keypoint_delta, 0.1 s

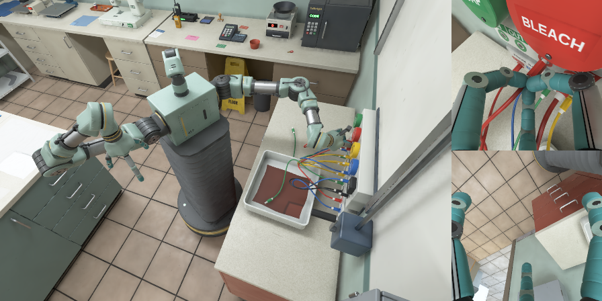R -399 691 494, 0 100 0, 100 0 8, 142, tips 0 -82 147, 71 41 147, -71 41 147. L 493 920 728, 75 54 39, 58 -23 -78, 1, tips 0 8 130, 9 -2 135, -8 -2 135. Base. Camera 1132, -6 79 61, 100 8 0

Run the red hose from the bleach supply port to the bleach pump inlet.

R500500500 L501500501500499499506497492t500496497i485506489m516507488 B500500500
